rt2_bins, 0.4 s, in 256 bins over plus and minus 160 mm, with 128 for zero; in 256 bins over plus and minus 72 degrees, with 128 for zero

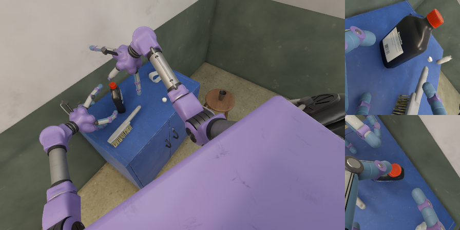R 765 -182 270, 48 46 -75, 55 -82 -15, 58, tips 0 -39 179, 146 0 158, 0 39 179, -146 0 158. L 727 -52 128, 46 -80 -38, 19 -33 93, 195, tips 0 127 170, 72 0 179, 0 -113 178, -72 0 179. Camera 79 -41 839, 47 -33 -82, -57 -82 0

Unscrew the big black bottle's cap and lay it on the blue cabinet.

0 135 141 139 112 155 83 179 128 128 128 128 128 128 128 128 128 128 128 128 128 128 128 128 128 128 0 128 128 128 128 128 128 128 128 128 128 128 128
